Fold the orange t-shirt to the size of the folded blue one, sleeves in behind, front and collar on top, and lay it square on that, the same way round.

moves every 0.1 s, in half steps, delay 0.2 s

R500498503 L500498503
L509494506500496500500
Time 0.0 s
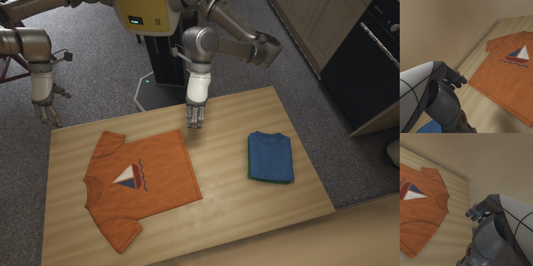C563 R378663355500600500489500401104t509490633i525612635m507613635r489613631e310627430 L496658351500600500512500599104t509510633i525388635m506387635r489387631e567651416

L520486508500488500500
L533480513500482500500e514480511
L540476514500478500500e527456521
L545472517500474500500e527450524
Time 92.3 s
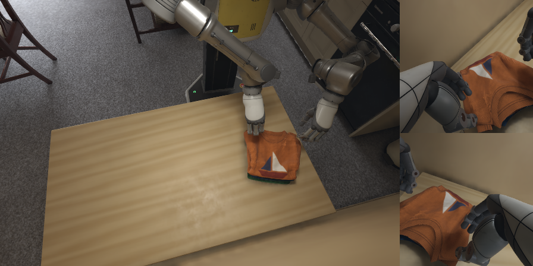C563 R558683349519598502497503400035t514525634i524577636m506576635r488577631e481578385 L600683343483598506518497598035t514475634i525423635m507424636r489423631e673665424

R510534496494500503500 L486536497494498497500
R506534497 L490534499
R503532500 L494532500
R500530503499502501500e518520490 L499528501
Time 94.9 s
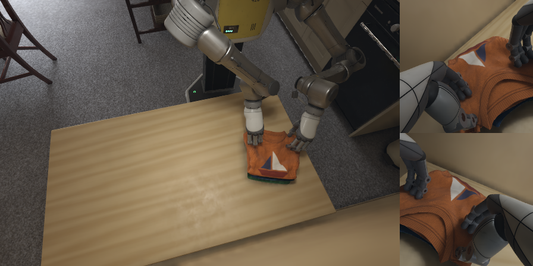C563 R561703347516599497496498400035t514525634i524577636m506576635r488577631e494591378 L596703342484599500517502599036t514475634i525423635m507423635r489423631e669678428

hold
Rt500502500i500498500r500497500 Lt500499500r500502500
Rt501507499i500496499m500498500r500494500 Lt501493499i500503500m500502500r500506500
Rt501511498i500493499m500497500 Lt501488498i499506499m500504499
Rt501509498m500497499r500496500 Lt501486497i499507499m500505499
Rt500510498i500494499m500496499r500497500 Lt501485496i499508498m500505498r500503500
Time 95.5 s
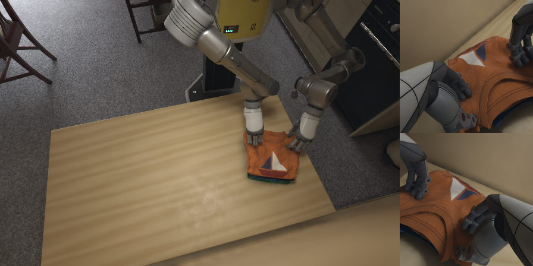C563 R561703347516599497496498400032t515527634i524575635m506576635r488574631e494591378 L596703341484599500517502599033t515473634i525424635m507424636r489425631e669678428

Rt500506498i500496499m500496499r500497500 Lt500491498m500504499r500503500
Rt500510497i499494498m500495499 Lt500492498i500506499m500504499r500503500
Rt500507498r500498500 Lt499496499i500504500r500503500
Rt500510497i499493498m500496499r500498500 Lt499493498i500505500m500504500r500503500
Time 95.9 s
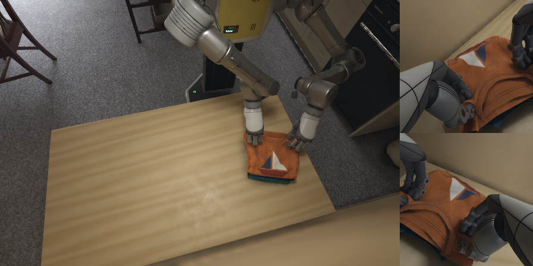C563 R561703347516599497496498400014t517539632i525567634m506571634r488569631e494591378 L596703341484599500517502599010t518457631i524433633m507430634r489430631e669678428

Rt499507498i500495499m500497500r500497500 Lt499496499m500504500r500503500
Rt500511496i500492498m500495499r500497500 Lt500493497i500505498m500505499r500503500
Rt500510496r500497500 Lt499494498i500505498m500505499r500503500
Rt500514494i499490497m500495499r500497500 Lt500492497i499506498
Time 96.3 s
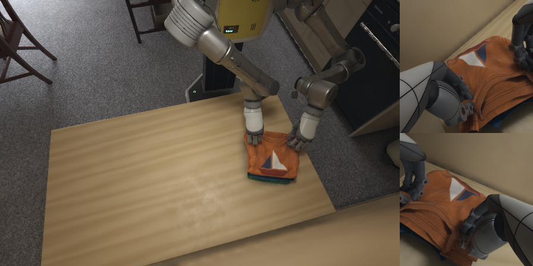C563 R561703347516599497496498400001t518547630i524562633m506567633r488567631e494591378 L596703341484599500517502599002t518454630i524437634m507433634r489434631e669678428

Rt500513495 Lt500491497i499507498m499504499
Rt501518492i498487496m500494499r500498500 Lt501482492i498512496m499507498r500502500
Rt501517492r500497500 Lt501482492
Rt502520490i497484494m499493498r500497500 Lt502478489i498516494m500508497r500502500
Rt501520491r500497500 Lt502477488i499517493m500509496r500502500
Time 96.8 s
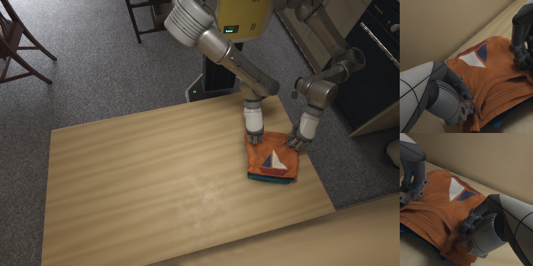C563 R561703347516599497496498400000t519549630i525562634m507562633r488563631e494591378 L596703341484599500517502599000t518453631i524437634m506436634r489437631e669678428

Rt502523489i498482493m500493497 Lt502476488i499518493
Rt502523488i498481492r500498500 Lt502476488i498518493r500502500
Rt502523488i497480492m500493497r500498500 Lt502476488m500510496
Rt502523488 Lt502475487
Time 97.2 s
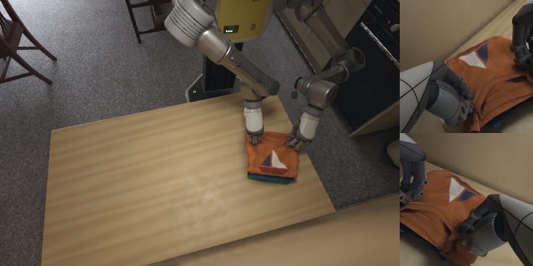C563 R561703347516599497496498400000t519550630i524562635m506560633r488559632e494591378 L596703341484599500517502599000t518452631i525437634m506437634r489439632e669678428

Rt502523488m499493497 Lt502475487i497518492m499510496r500501500
Rt502523488i497479491m500493497r500498500 Lt502476487i497519492
Rt502523488 Lt502476487r500501500
Rt502522488m500492497 Lt502476487
Rt502520489i498476490r500499500 Lt502476487
